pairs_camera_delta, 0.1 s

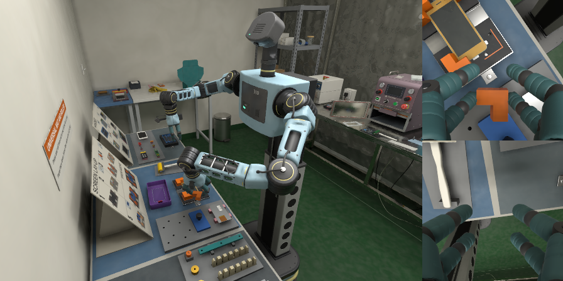R -194 -24 1302, 10 88 47, -26 -43 86, 42, tips 19 -29 131, 19 29 131, -19 29 131, -19 -29 131. L -54 201 979, 9 62 78, 98 7 -18, 28, tips 19 22 131, 19 -22 131, -19 -24 131, -19 24 131. Base. Camera 708, -1 -89 -45

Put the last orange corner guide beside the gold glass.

R: position x=+0 y=+0 z=+0 rotation rx=-0.1 ry=+0.0 rz=+0.0 grip=+1 thumb thumb_x=+0 thumb_y=-1 thumb_z=+0 index index_x=+0 index_y=+0 index_z=+0 middle middle_x=+0 middle_y=+0 middle_z=+0 ring ring_x=+0 ring_y=+0 ring_z=+0 | L: position x=+10 y=-11 z=+30 rotation rx=+0.3 ry=+21.4 rz=+10.8 grip=+1 thumb thumb_x=+0 thumb_y=+0 thumb_z=+0 index index_x=+0 index_y=+0 index_z=+0 middle middle_x=+0 middle_y=+14 middle_z=-4 ring ring_x=+0 ring_y=-14 ring_z=-4 | base forward=+0 left=+0 turn_left=+0.0
